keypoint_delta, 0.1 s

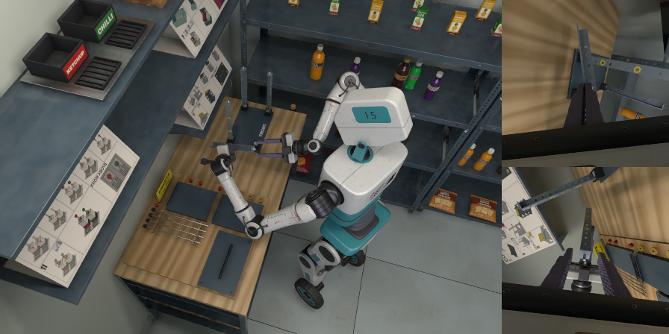R 31 1480 1076, -90 36 23, 15 77 -61, 50. L -105 1566 1133, 15 60 79, -15 -77 62, 3. Base. Camera 1727, -1 83 55, 100 1 0

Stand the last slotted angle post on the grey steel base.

R475509506 L500500500500502497499496503 B500500500
